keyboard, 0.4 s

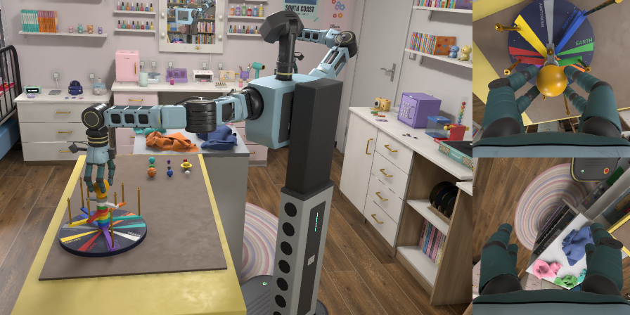R 267 394 2166, 0 100 0, -67 0 -74, 112, tips 19 -66 131, 19 66 131, -19 66 131, -19 -66 131. L -389 584 1233, 0 100 0, 11 0 99, 36, tips 19 26 130, 19 -27 131, -19 -26 131, -19 27 131. Base. Camera 766, 2 36 93, 100 -5 0

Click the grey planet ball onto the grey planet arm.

L> r22 z3 thumb 0 2 1 index 0 -1 0 middle 0 -2 0 ring 0 1 0
